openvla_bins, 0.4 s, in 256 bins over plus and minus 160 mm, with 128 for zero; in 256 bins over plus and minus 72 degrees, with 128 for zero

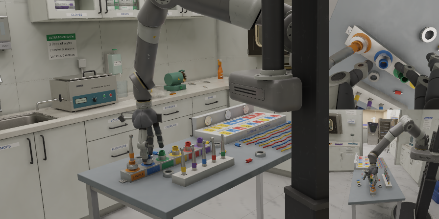R -65 165 1458, 6 98 20, 21 -20 96, 51, tips 0 -39 176, 30 104 172, 0 36 178, -30 103 172. Base. Camera 1338, -6 -98 -19

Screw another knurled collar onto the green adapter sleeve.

115 104 159 126 107 124 122 128 126 128 128 136 122 128 130 128 128 136 122 128 128 128
